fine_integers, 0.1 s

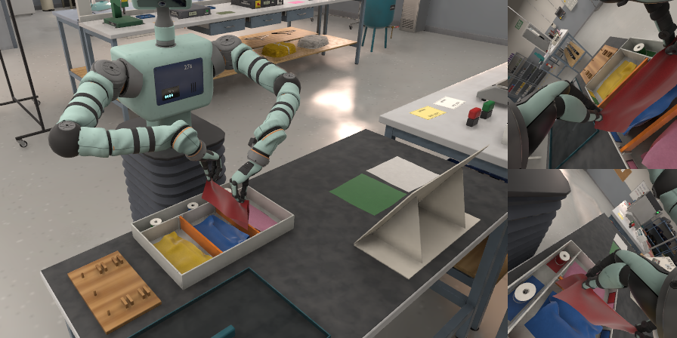R 348 -78 168, 0 0 -100, 1 100 0, 0, tips 13 35 106, 18 47 106, 3 44 107. L 503 -81 169, 0 0 -100, 1 100 0, 0, tips 12 -34 106, 14 -45 106, 4 -41 105. Base. Camera 1312 -719 856, -66 56 -50, 65 76 0
34819,-7772,16765,-182,-31374,-56,0,1294,3513,10574,1754,4692,10575,251,4418,10677,50268,-8053,16885,-193,-31396,40,0,1154,-3389,10567,1432,-4489,10587,443,-4074,10522,0,0,0

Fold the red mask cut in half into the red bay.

34874,-7727,16543,-181,-31373,-38,0,1467,5999,9582,1664,3319,9999,371,3377,10139,50304,-7977,16655,-192,-31396,36,0,1456,-5752,9587,1660,-2937,9929,422,-3498,10218,2,-7,-1
